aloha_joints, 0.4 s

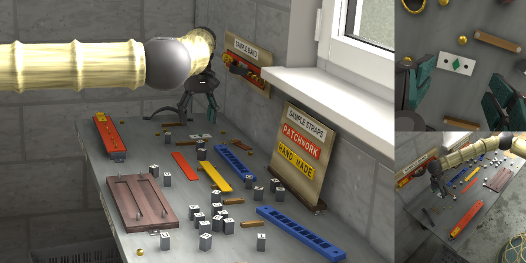R joints 91 18 85 78 -87 -86 -24, 846 48 57, -2 1 -100, -99 11 2, 76. Torso joints 490. Camera 88 -1552 612, 41 86 -32, 91 -42 4
[1.591, 0.314, 1.479, 1.358, -1.516, -1.495, -0.424, 0.68, 0.490]

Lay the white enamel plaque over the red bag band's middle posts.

[1.586, 0.318, 1.470, 1.338, -1.520, -1.476, -0.456, 0.68, 0.490]
